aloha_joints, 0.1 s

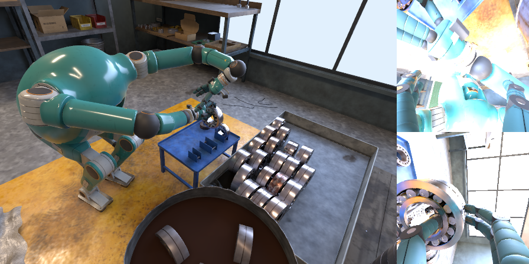R joints 132 8 -103 75 147 28 -51, 514 398 539, 28 95 -15, 4 15 99, 28, tips 0 -36 146, 12 9 142, -12 9 143. L joints 123 83 -68 91 -42 112 -17, 483 249 640, -65 -31 -70, 44 -90 0, 126, tips 0 82 141, 12 -81 143, -12 -81 143. Torso joints 70. Base. Camera 842 -551 1114, -31 74 -60, 90 42 5
[2.144, 1.449, -1.187, 1.585, -0.733, 1.951, -0.295, 1.00, 0.000, 0.082, 0.141, 0.012, -0.081, 0.143, -0.012, -0.081, 0.143, 2.300, 0.137, -1.804, 1.308, 2.565, 0.494, -0.898, 0.22, 0.000, -0.036, 0.146, 0.012, 0.009, 0.142, -0.012, 0.009, 0.143, 0.070, 0.000, 0.000, 0.000]

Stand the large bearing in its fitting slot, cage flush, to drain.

[2.145, 1.450, -1.187, 1.588, -0.732, 1.949, -0.292, 1.00, 0.000, 0.083, 0.141, 0.012, -0.081, 0.142, -0.012, -0.081, 0.142, 2.256, 0.122, -1.798, 1.280, 2.517, 0.500, -0.892, 0.10, 0.000, 0.017, 0.121, 0.012, -0.011, 0.132, -0.012, -0.012, 0.132, 0.070, 0.000, 0.000, 0.000]
